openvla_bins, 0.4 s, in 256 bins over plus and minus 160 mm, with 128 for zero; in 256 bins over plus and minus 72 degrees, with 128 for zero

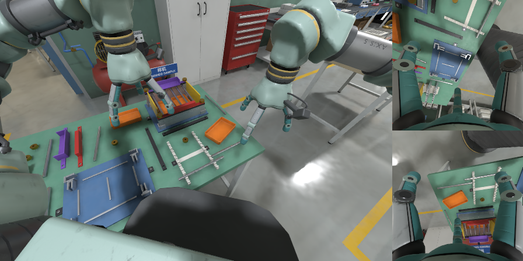R 185 -20 433, 0 66 75, -98 -15 13, 142, tips 0 -82 147, 71 41 147, -71 41 147. L -151 -69 407, 0 66 75, 98 14 -13, 142, tips 0 82 147, 71 -41 147, -71 -41 147. Base. Camera 1394, 0 -66 -75

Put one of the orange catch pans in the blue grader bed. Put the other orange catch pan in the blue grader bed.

129 127 131 128 128 128 255 128 128 128 128 128 128 128 128 128 129 127 131 128 128 128 255 128 128 128 128 128 128 128 128 128 128 128 128
